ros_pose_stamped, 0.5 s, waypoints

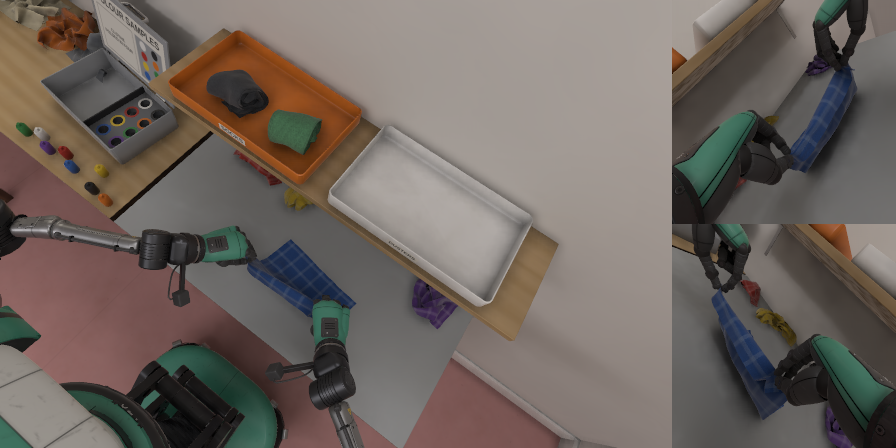R 469 -144 144, 22 15 -96, 79 56 26, 0, tips 17 45 122, 22 57 126, 5 53 125, -13 48 121, -28 50 109. L 464 71 142, 21 -15 -97, -79 55 -26, 0, tips 16 -41 122, 16 -55 124, 7 -45 63, -11 -43 56, -22 -42 51. Base. Camera 322 -179 978, 38 15 -91, 58 -81 11
right_pose: {position: {x: 0.4685, y: -0.1445, z: 0.1435}, orientation: {x: 0.457, y: 0.880, z: 0.116, w: 0.064}}
right_gripper: {position: 0.0000}
right_thumb: {thumb_x: 0.0167, thumb_y: 0.0449, thumb_z: 0.1219}
right_index: {index_x: 0.0220, index_y: 0.0568, index_z: 0.1263}
right_middle: {middle_x: 0.0053, middle_y: 0.0535, middle_z: 0.1254}
right_ring: {ring_x: -0.0126, ring_y: 0.0475, ring_z: 0.1214}
right_little: {little_x: -0.0279, little_y: 0.0497, little_z: 0.1087}
left_pose: {position: {x: 0.4636, y: 0.0706, z: 0.1420}, orientation: {x: -0.457, y: 0.880, z: -0.115, w: 0.059}}
left_gripper: {position: 0.0000}
left_thumb: {thumb_x: 0.0156, thumb_y: -0.0411, thumb_z: 0.1223}
left_index: {index_x: 0.0164, index_y: -0.0550, index_z: 0.1237}
left_middle: {middle_x: 0.0070, middle_y: -0.0449, middle_z: 0.0628}
left_ring: {ring_x: -0.0105, ring_y: -0.0432, ring_z: 0.0559}
left_little: {little_x: -0.0221, little_y: -0.0420, little_z: 0.0512}
base: {forward: 0.0000, left: 0.0000, turn_left: 0.000}

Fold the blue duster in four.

right_pose: {position: {x: 0.4365, y: -0.1429, z: 0.1235}, orientation: {x: 0.431, y: 0.898, z: 0.075, w: 0.042}}
right_thumb: {thumb_x: 0.0211, thumb_y: 0.0781, thumb_z: 0.1009}
right_index: {index_x: 0.0195, index_y: 0.0306, index_z: 0.1131}
right_middle: {middle_x: 0.0051, middle_y: 0.0416, middle_z: 0.1190}
left_pose: {position: {x: 0.4316, y: 0.0722, z: 0.1220}, orientation: {x: -0.429, y: 0.900, z: -0.073, w: 0.036}}
left_thumb: {thumb_x: 0.0211, thumb_y: -0.0750, thumb_z: 0.1016}
left_index: {index_x: 0.0245, index_y: -0.0198, index_z: 0.1014}
left_middle: {middle_x: 0.0069, middle_y: -0.0450, middle_z: 0.0627}
left_ring: {ring_x: -0.0107, ring_y: -0.0434, ring_z: 0.0556}
left_little: {little_x: -0.0215, little_y: -0.0413, little_z: 0.0515}
base: {forward: 0.0000, left: -0.0001, turn_left: 0.000}
